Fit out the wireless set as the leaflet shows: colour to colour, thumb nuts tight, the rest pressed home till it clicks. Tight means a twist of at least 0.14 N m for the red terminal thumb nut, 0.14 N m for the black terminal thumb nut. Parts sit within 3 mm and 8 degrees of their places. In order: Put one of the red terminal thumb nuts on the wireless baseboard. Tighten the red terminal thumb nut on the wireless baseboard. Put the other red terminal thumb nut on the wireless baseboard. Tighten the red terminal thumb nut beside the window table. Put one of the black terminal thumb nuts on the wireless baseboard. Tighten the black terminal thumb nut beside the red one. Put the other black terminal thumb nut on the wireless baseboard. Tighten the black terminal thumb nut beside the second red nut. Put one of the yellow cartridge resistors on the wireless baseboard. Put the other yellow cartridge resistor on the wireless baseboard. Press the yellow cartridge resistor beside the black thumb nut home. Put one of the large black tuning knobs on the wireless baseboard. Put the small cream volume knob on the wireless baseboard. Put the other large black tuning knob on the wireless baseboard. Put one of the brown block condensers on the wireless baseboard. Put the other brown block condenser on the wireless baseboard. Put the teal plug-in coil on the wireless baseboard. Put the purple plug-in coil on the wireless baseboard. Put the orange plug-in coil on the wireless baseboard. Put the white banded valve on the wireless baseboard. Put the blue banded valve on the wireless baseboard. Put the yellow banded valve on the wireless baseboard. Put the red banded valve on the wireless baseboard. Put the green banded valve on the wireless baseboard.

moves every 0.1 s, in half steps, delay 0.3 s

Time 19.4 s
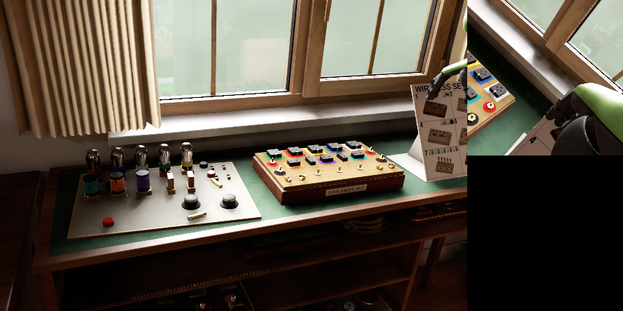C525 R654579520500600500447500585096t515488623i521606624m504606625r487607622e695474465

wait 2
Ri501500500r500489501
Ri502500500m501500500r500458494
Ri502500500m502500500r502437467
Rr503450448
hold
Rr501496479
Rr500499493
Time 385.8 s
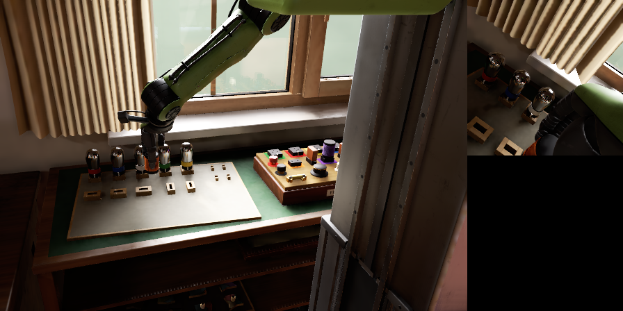C525 R451610476495600504471495595027t515525624i524566625m506568625r490543556e517517466

B491500500
B479500500
R506498501500500500500 B467500501
B458500501
B450500501
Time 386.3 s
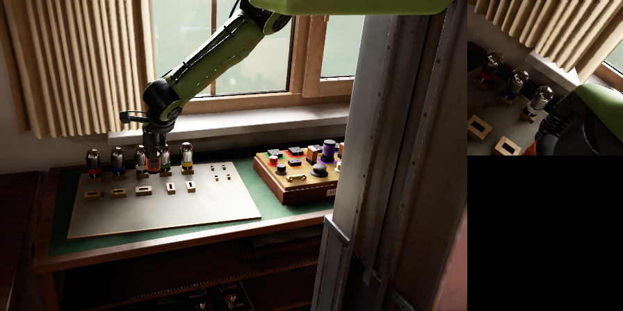C525 R453610477496600504471495595027t515525624i524566625m506568625r490543556e518517466

B443500501
B438500501
B435500501
B434500501
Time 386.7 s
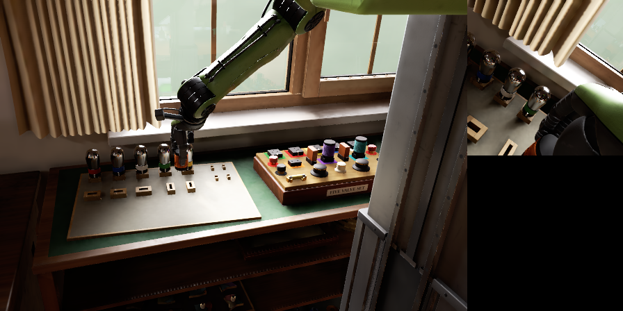C525 R472610483496600504470495595027t515525624i524566625m506568625r490543556e534517472

B435500502
B438500502
B443500501
B449500501
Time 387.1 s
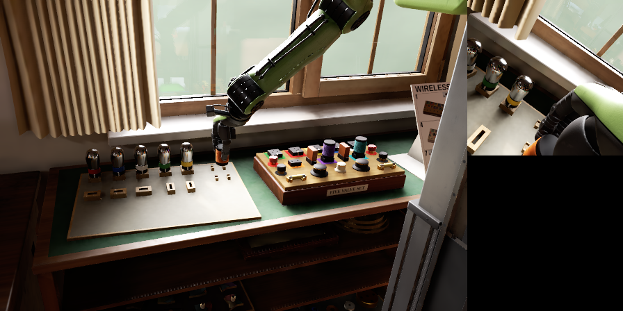C525 R499610492496600504470495595027t515525624i524566625m506568625r490543556e561517481

B458500501
B468500501
B478500500
B489500500
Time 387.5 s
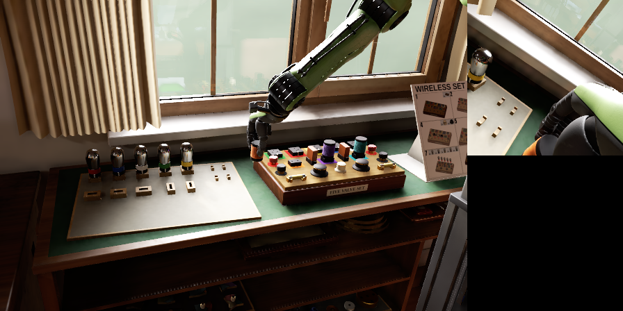C525 R521610499495600504470495595027t515525624i524566625m506568625r490543556e584517489

hold
hold
hold
hold
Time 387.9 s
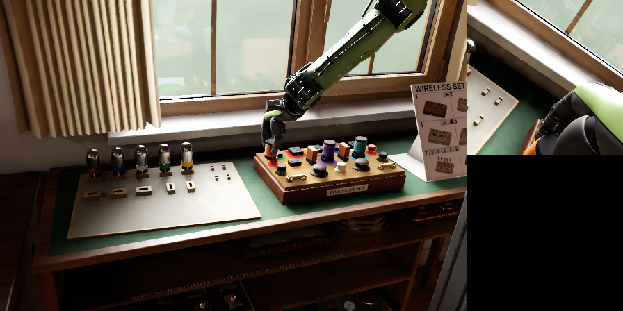C525 R529610502495600504470495595027t515525624i524566625m506568625r490543556e594516492

hold
R513492506502498499500
R526486514502496496500
R547484524504494495500
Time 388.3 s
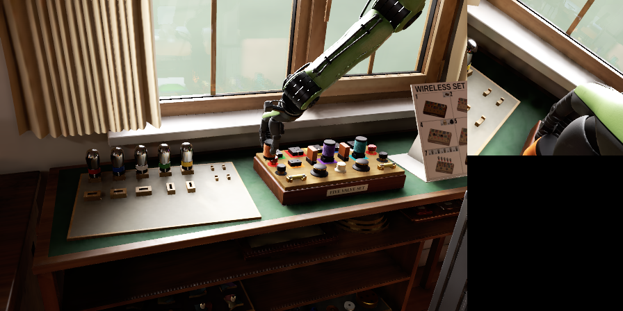C525 R528610502496600504470495595027t515525624i524566625m506568625r490543556e594517492

R564488532503494493500
R574502538498500494500
R569518534492504498500
R545526521489506502500
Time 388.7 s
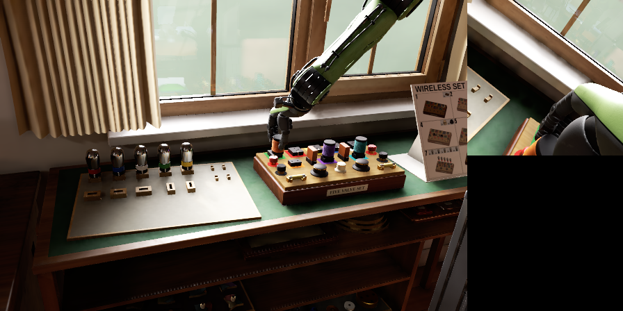C525 R536607506498600506466494594027t515525624i524566625m506568625r490543556e595510496

R520528509492506503500
R506520501497504502500
hold
R499500498500500500500
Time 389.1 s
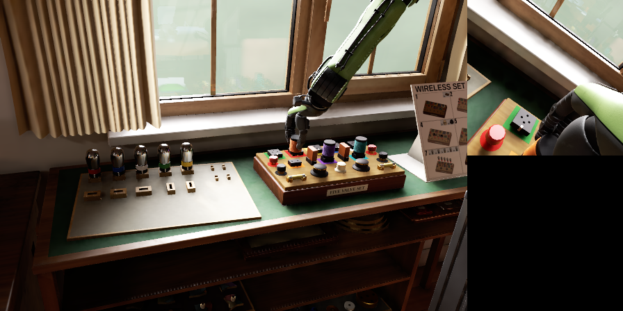C525 R548611512499600501469499595027t515525624i524566625m506568625r490543556e598503499

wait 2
R500502500
R500504500
R500506500
R500508500
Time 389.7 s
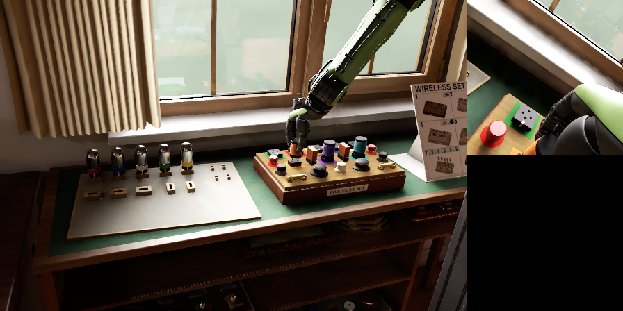C525 R548613512499600500470500595027t515525624i524566625m506568625r490543556e600506497

R500510500499500498500
R500508500
R500504500
hold
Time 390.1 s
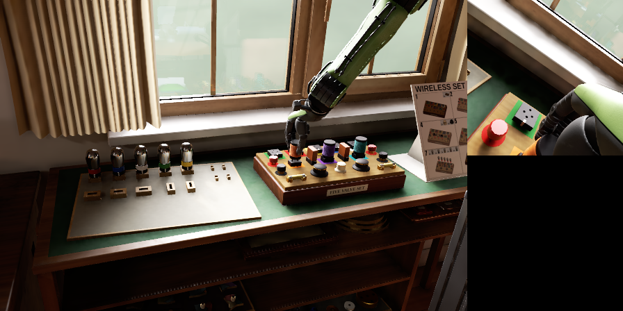C525 R548614512499600499470500595027t515525624i524566625m506568625r490543556e600507497

hold
R500504500t502516496i499492498m499491497
R500508500t502523493i499488496m499488495
R500508500t503524492m499487495
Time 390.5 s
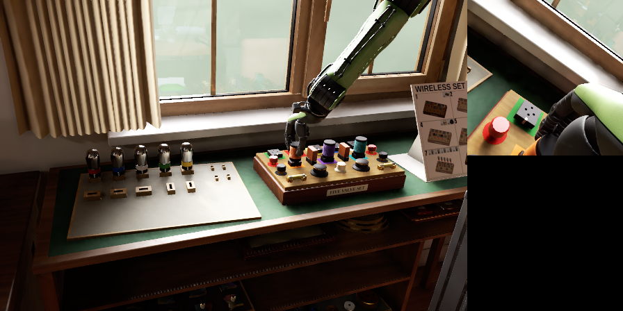C525 R548615512499600499470501595027t515525624i524566625m506568625r490543556e601509496

R499508498t502525492i498488496
R500510500m500487496
hold
R500508500
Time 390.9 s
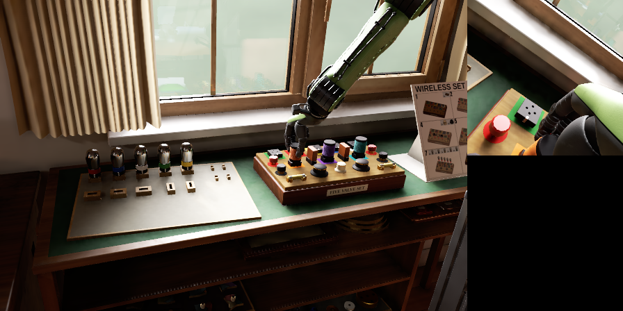C525 R548617512500600499470501595025t515525624i524565625m505567625r490543556e601510495

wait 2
R500504500
R500498500
R500496500
hold
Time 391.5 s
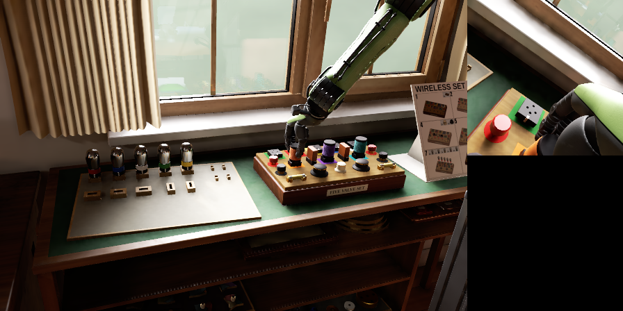C525 R548617512500600499470501595025t515526624i523565625m506567625r490543556e601511495

hold
Rt501513497i499494499m500493498
Rt500500499i500499500m500499500
Rt500499500i500501500m500501500
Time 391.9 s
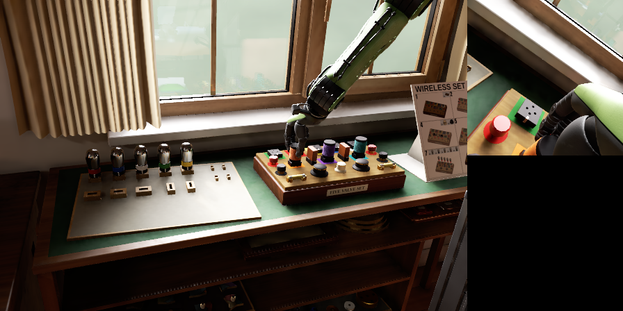C525 R548616512500600499470501595025t515525624i523565625m506567625r490543556e601510495

R502496499t500498500i500503500m500503500
R502482499501500502500t500497500i500504500m500504500
R499464498503498501500t500495500i500506500m500506500r500499502
R492440498512494497500t500497500i500505500r500498506
R482424495523492492500i500504500r500498508
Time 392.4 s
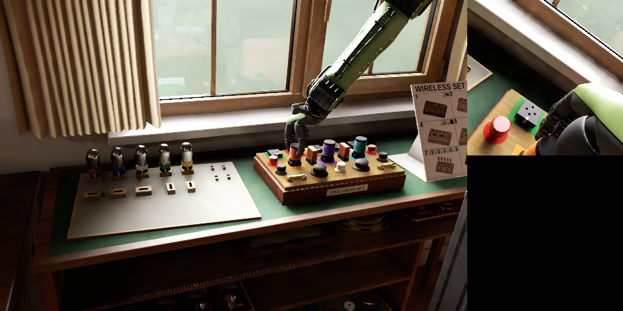C525 R547616512499600499470501595030t515522624i524567625m506569626r490543556e601509495

R465418490531490489500r500498506
R446418483534490490500t500497500i500504500m501503499r500499504
R432424480530492495500
R422430479524496501500t500498500r500500502
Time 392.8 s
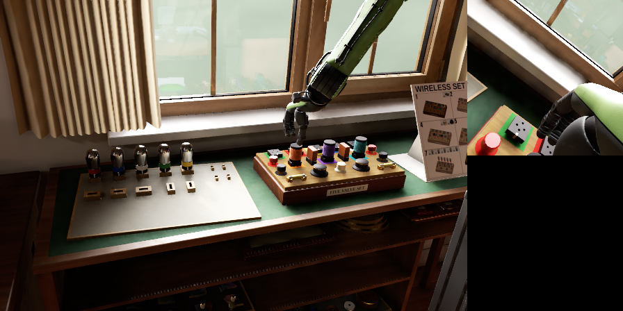C525 R546604512501600508466492594040t515519624i524573625m506574626r490541561e595499501

R413440480516500506500m500501500
R409446480511502510500
R409452480506504513500
R409458480501504513500
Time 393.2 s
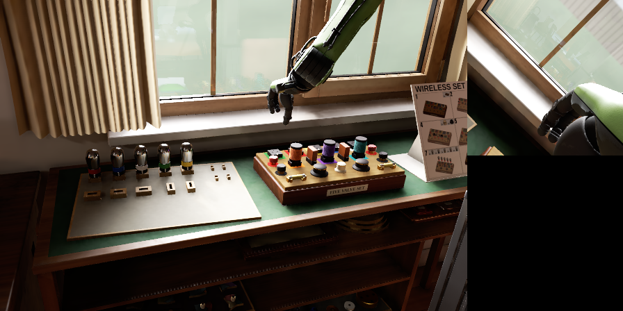C525 R532587509504595530461474588045t515516624i524577625m507577625r490540565e586498502

R423468483499504513500
R441478486497504509500
R467488493497502507500
hold
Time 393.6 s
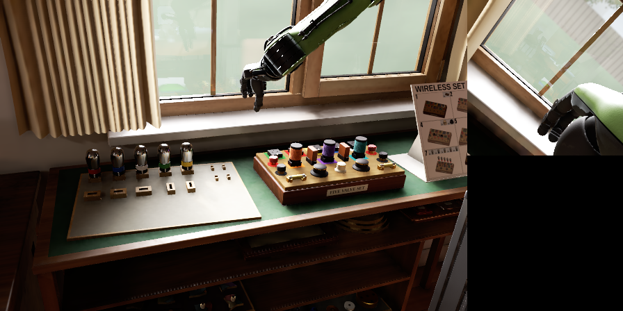C525 R512577504497594535465467588046t515516624i524577625m506578625r490540566e579505499

R501498502
hold
hold
hold
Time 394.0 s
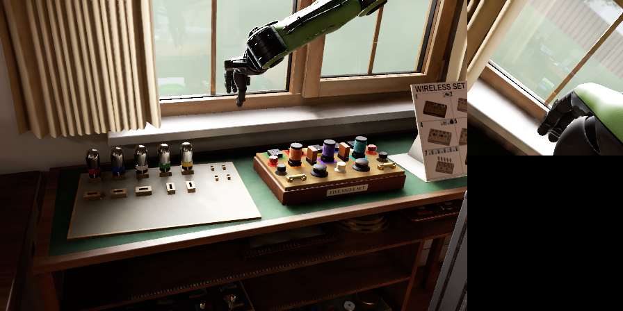C525 R503574503493594533469467589046t515516624i524577625m506578625r490540566e576509497

B503500500
B513500500
B527500500
B541500500
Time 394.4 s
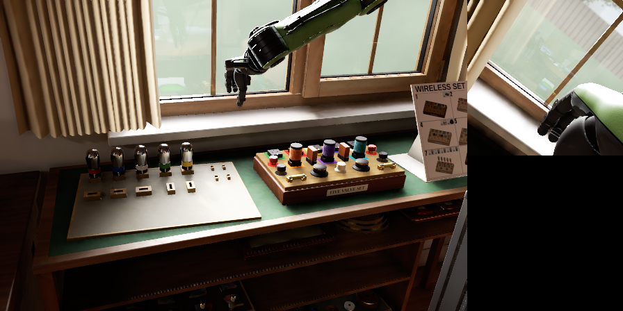C525 R503574503493594533469467589046t515516624i524577625m506578625r490540566e576509497

B551500501
B557500501
B560500500
B559500500
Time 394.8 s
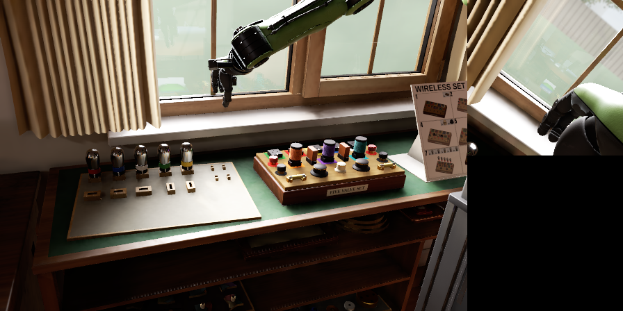C525 R491574499492594533469467589046t515516624i524577625m506578625r490540566e566508493

B554500500
B546500500
B535500500
B521500500
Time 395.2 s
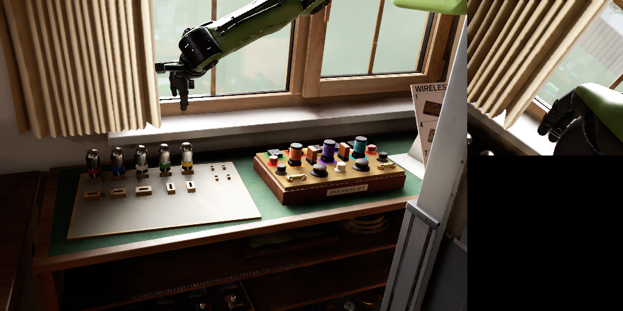C525 R466574490493594533468467589046t515516624i524577625m506578625r490540566e541508485

hold
hold
hold
hold
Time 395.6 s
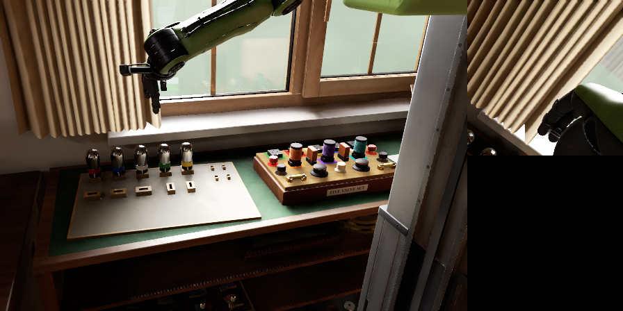C525 R453574485493594533468467589046t515516624i524577625m506578625r490540566e526509480

hold
hold
hold
hold
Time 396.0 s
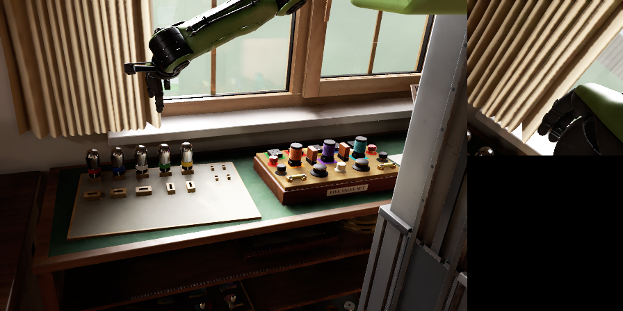C525 R455574486493594533469467589046t515516624i524577625m506578625r490540566e527509480

hold
hold
hold
R499508498e500508500
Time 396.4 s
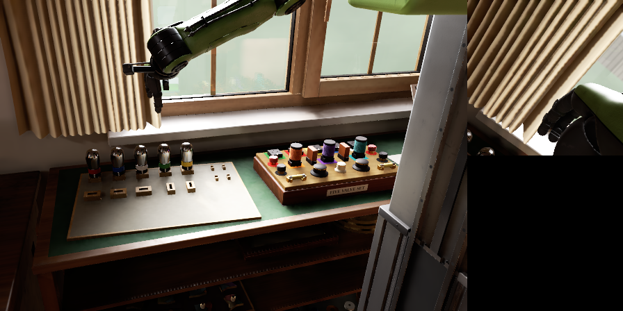C525 R454574486493594533468467589046t515516624i524577625m506578625r490540566e526509480

R500518500e500518500
R502528499e500530500
R500538500e500538500
R499548498e502546499
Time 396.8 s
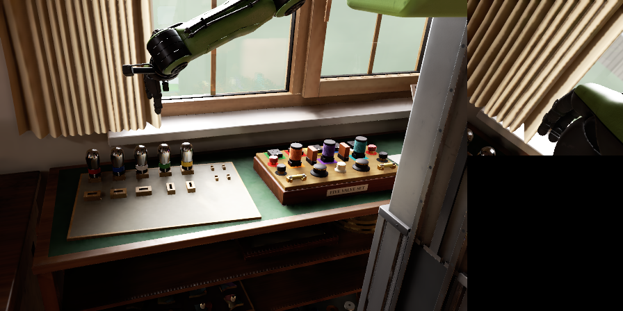C525 R454575486493594533468467589046t515516624i524577625m506578625r490540566e526509480

R499556498e502550496
R499554498e502550496
R499548498e502546499
R501544497e500544500
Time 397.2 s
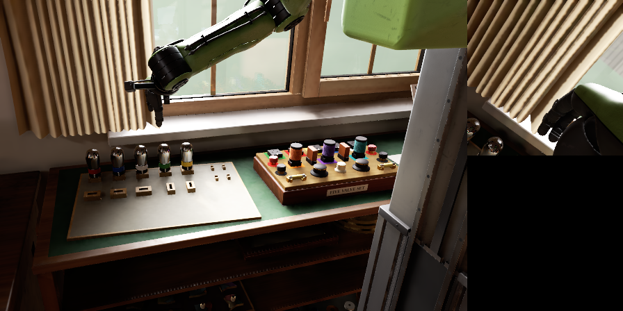C525 R454584486493594532468467589046t515516624i524577625m506578625r490540566e527517480

R501542497e500542500
R499546498e500544500
R499548498e500546500
R499546498e500544500
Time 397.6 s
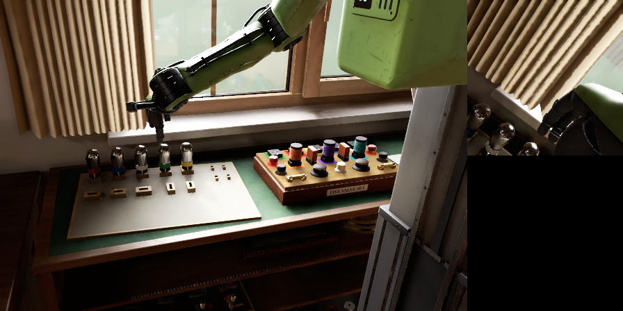C525 R454595486493595532468468589046t515516624i524577625m506578625r490540566e527528480

R499546498e500544500
R500544500e500544500
R502546499e500544500
R501546497e500544500
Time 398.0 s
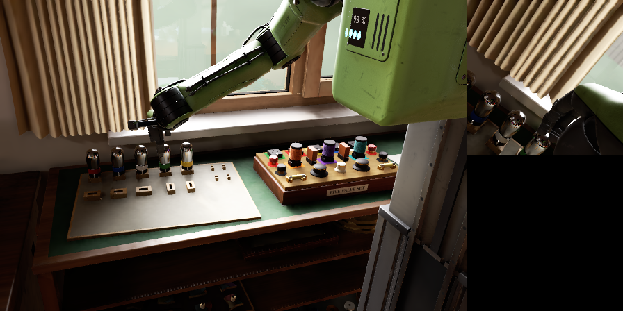C525 R454605486493595532468468589046t515516624i524577625m506578625r490540566e527538480

R499546498e502546499
R499546498e500546500
R499542498e500542500
R499532498e498538504
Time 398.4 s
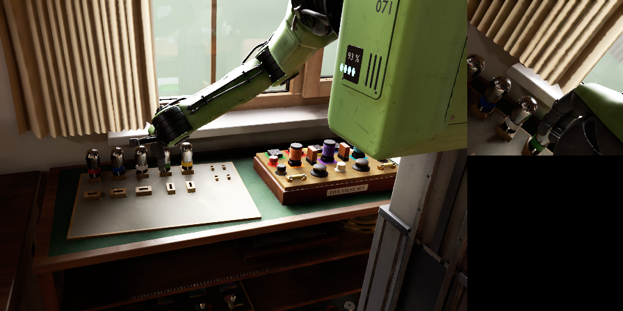C525 R454615486493595532468468589046t515516624i524577625m506578625r490540566e527548480

R500520500e497524502
R502510499e500510500
hold
hold
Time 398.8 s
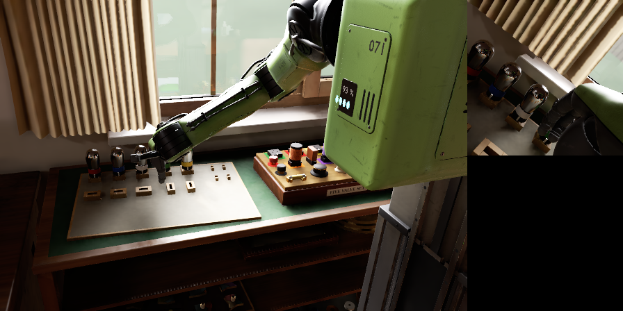C525 R454623486493594533468467589046t515516624i524577625m506578625r490540566e526557480

hold
R486500500498502501500
R466500496495502503500
R444500491492504505500
R426500488489504505500
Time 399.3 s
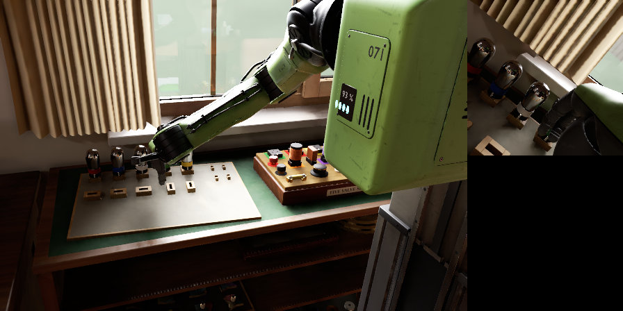C525 R454624486493594533468467589046t515516624i524577625m506578625r490540566e526558480

R412500485486504504500
R405498482484506505500
R403498482483506504500
R404498484483504499500
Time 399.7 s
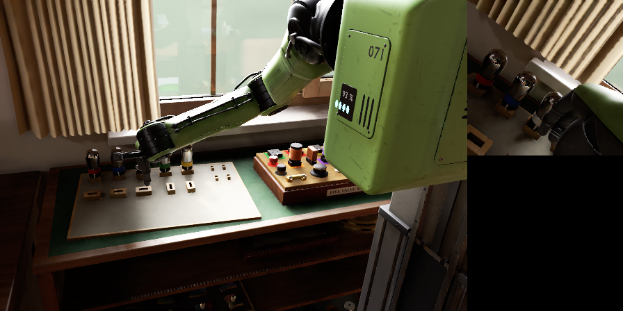C525 R443624484491596527472471592046t515516624i524577625m506578625r490540566e521566474

R410500486483504492500
R423500488482504488500
R451504494487504487500
R477508498492502491500
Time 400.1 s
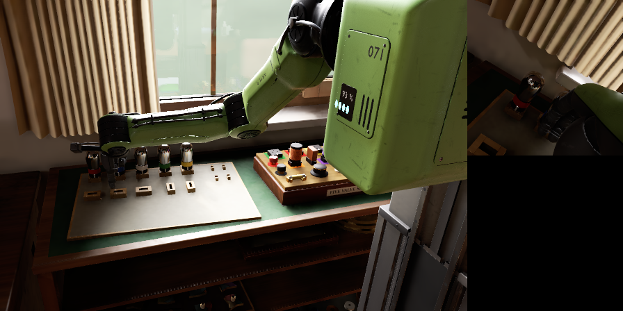C525 R422624480491598515476483596046t515516624i524577625m506578625r490540566e506575461

R496508500497500495500
hold
hold
hold
